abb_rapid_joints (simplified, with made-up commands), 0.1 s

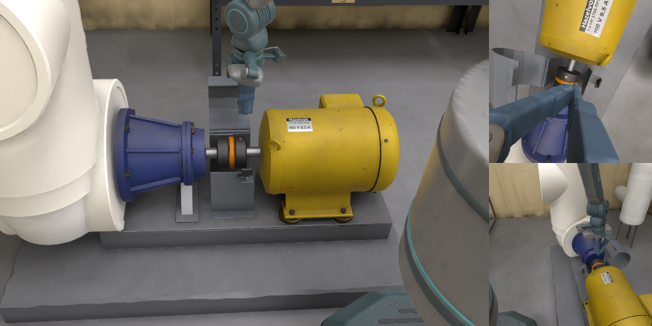R joints -35 80 74 -14 20 -43, 568 349 442, 14 0 -99, -99 -1 -14, 0. Torso joints 48. Camera -378 422 1095, 75 -6 -66, -5 -100 3
MoveAbsJ [-34.8,79.8,73.7,-13.9,20.0,-43.2], v10, fine, tool0;
g_MoveTo 0.0;
Set_torso [48.2];

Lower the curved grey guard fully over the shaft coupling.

MoveAbsJ [-33.6,77.8,71.4,-17.9,21.3,-41.0], v400, fine, tool0;
